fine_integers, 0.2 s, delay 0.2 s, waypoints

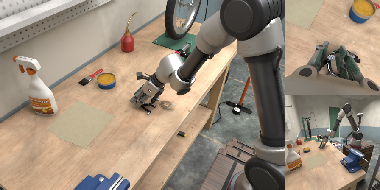R 129 -641 35, 16 -54 -83, -98 -21 -5, 34. Camera 763 -185 755, -62 -42 -67, -57 82 0
12920,-64094,3536,21059,-17220,6941,3387

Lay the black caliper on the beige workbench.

12899,-64102,3541,21077,-17225,6993,0
